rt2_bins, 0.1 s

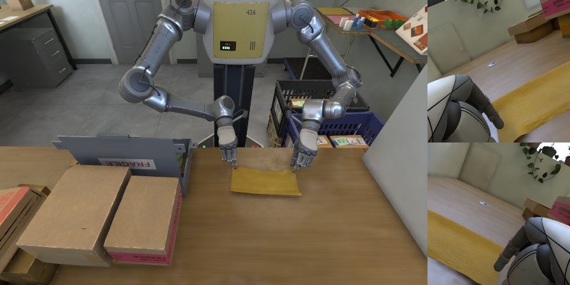R 531 -12 29, 37 20 -91, 93 -6 36, 12, tips 15 31 134, 17 70 135, 7 47 80, -11 43 71. L 542 213 31, 26 -25 -93, -95 9 -29, 12, tips 15 -31 134, 17 -70 136, 7 -47 80, -11 -43 72. Base. Camera 1099 -71 682, -72 -3 -69, -3 100 -1

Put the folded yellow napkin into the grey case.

0 126 128 131 128 132 129 221 128 128 128 128 129 128 128 128 128 128 128 128 126 128 131 129 131 128 224 128 128 128 128 127 128 128 128 128 128 128 128 128 128 128
